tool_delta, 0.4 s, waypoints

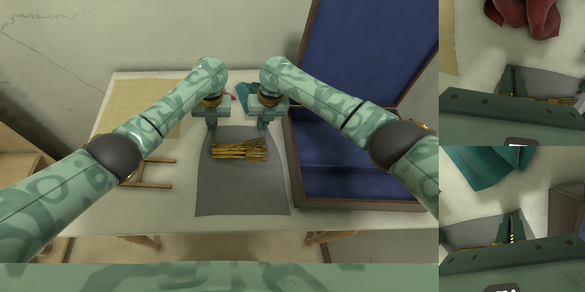R 138 548 419, 0 100 0, 100 0 -1, 6. L -24 547 416, -1 100 1, 100 1 -1, 6. Base. Head 0 58. Camera 565, 0 85 53, 100 0 0

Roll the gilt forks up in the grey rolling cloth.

R490500472500500500499 L490500474500500500499
